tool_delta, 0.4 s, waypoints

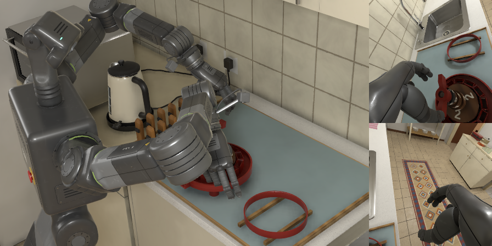R 56 910 1157, 28 96 0, 1 0 -100, 59, tips 15 10 125, 23 84 125, 6 83 126, -10 40 66, -22 39 59. L 24 930 1545, 0 100 0, -93 0 37, 76, tips 14 -1 124, 24 -93 125, 6 -91 125, -9 -40 66, -22 -39 60. Base. Camera 1186, -4 53 84, 100 7 0

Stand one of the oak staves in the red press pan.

R499500500500499500500t500500500i501500500m500500500r500500499l501500500 L500500500500500500496t501514499i492488499m500548450r500500500l500500499 B500500500
